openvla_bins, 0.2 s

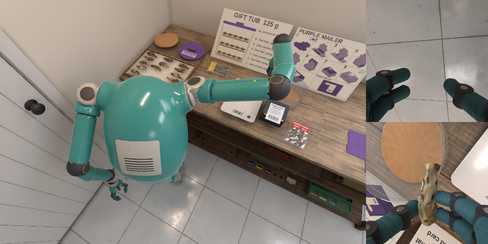R 523 -265 1041, 33 41 85, -94 26 24, 14, tips 0 -16 145, 12 16 146, -12 15 147. L -418 494 1276, 13 74 66, 64 -57 52, 39, tips 0 29 146, 12 -28 146, -12 -28 146. Base. Camera 1678, -3 -51 -86

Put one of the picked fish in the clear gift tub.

171 136 123 133 139 137 0 128 128 128 128 128 128 128 128 128 128 128 128 128 128 128 81 128 128 128 128 128 128 128 128 128 128 128 128
